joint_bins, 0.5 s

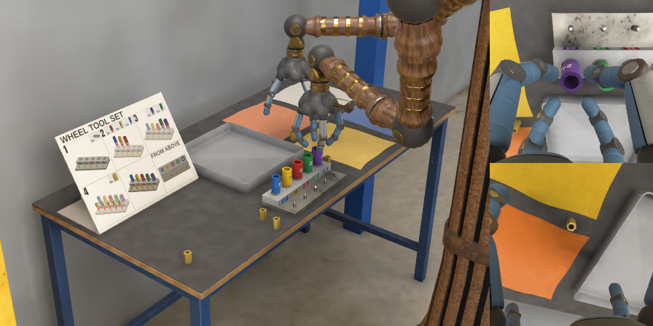R joints 42 51 -82 77 50 -88 -34, 735 -248 135, 0 0 -100, 39 92 0, 195, tips 0 -110 179, 146 0 157, 0 109 179, -146 0 157. L joints -84 23 63 95 -21 -105 -26, 526 -84 120, 0 0 -100, -72 69 0, 54, tips 0 37 179, 37 0 179, 0 -37 179, -37 0 179. Torso joints 602. Base. Camera -614 1698 1166, 55 -69 -47, -78 -63 0

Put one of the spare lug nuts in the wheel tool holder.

128 128 128 128 128 128 128 255 128 128 128 128 128 128 128 128 128 128 128 128 126 131 132 132 124 125 124 70 128 128 128 128 128 128 128 128 128 128 128 128 128 128 128 128
